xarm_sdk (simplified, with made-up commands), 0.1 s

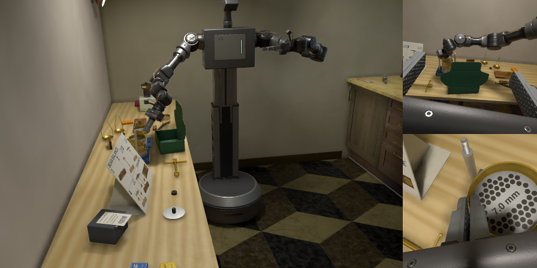R 664 -575 994, 40 -53 -75, -80 -60 0, 4. L 455 170 1387, 1 -100 -7, -99 -1 -13, 110. Base. Camera 2536 -420 1637, -93 8 -35, 10 99 -3
right.set_servo_cartesian([663.8, -574.8, 993.6, 179.7, -41.8, -52.9])
right.set_gripper_position(28)
left.set_servo_cartesian([454.8, 170.0, 1386.8, -118.9, -81.7, -150.5])
left.set_gripper_position(850)
base.move(0.0, 0.0, 0.0)

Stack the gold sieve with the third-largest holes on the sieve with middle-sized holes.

right.set_servo_cartesian([663.4, -603.9, 976.4, 179.7, -41.8, -53.2])
right.set_gripper_position(0)
left.set_servo_cartesian([453.7, 169.8, 1386.9, -118.7, -81.7, -150.8])
